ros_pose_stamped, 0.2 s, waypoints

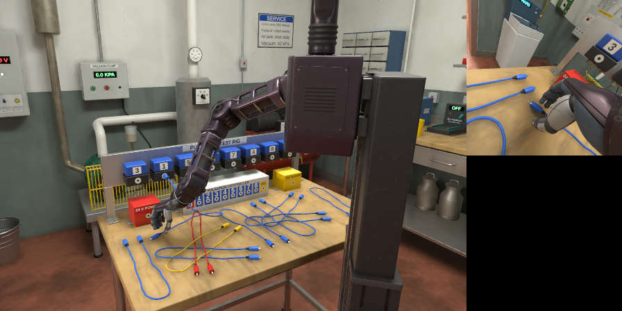R 526 -69 865, 12 13 -98, 96 -28 8, 28, tips 13 19 104, 18 59 105, 3 59 105, -10 60 102, -23 62 91. Base. Camera 40 840 1414, 24 -93 -28, -97 -26 0
pose: {position: {x: 0.5262, y: -0.0687, z: 0.8648}, orientation: {x: -0.797, y: -0.598, z: -0.086, w: 0.014}}
gripper: {position: 0.0281}
thumb: {thumb_x: 0.0128, thumb_y: 0.0187, thumb_z: 0.1044}
index: {index_x: 0.0178, index_y: 0.0595, index_z: 0.1050}
middle: {middle_x: 0.0034, middle_y: 0.0594, middle_z: 0.1054}
ring: {ring_x: -0.0104, ring_y: 0.0599, ring_z: 0.1022}
little: {little_x: -0.0233, little_y: 0.0615, little_z: 0.0914}
base: {forward: 0.0000, left: 0.0000, turn_left: 0.000}

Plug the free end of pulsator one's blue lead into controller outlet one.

pose: {position: {x: 0.5337, y: -0.0708, z: 0.8575}, orientation: {x: -0.802, y: -0.591, z: -0.082, w: 0.009}}
thumb: {thumb_x: 0.0129, thumb_y: 0.0186, thumb_z: 0.1040}
index: {index_x: 0.0178, index_y: 0.0594, index_z: 0.1050}
ring: {ring_x: -0.0104, ring_y: 0.0598, ring_z: 0.1022}
little: {little_x: -0.0239, little_y: 0.0611, little_z: 0.0923}
